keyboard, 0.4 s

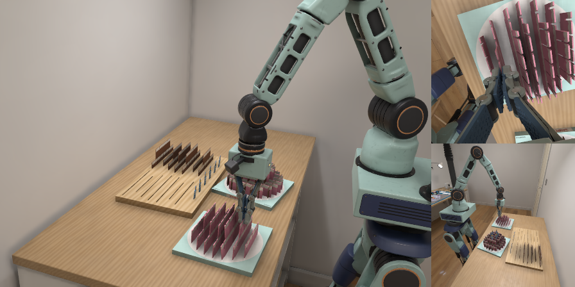R 110 570 931, 1 100 0, -93 1 36, 1. Base. Camera 669, 2 37 93, 100 -6 0

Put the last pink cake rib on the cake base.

> r1 z9
